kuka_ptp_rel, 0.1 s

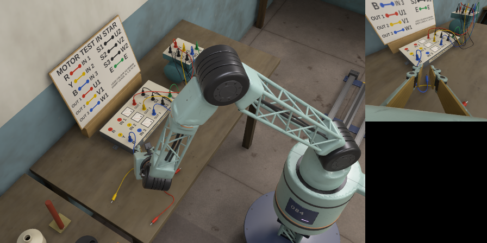R joints 43 40 121 -79 53 -13, 330 -646 891, -50 -60 -62, -68 72 -14, 24. Torso joints 41. Base. Camera 1029 17 2281, -51 -35 -78, -55 83 -1

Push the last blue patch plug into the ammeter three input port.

PTP_REL {A1 0.04, A2 0.21, A3 0.47, A4 -1.18, A5 -0.68, A6 -2.04}
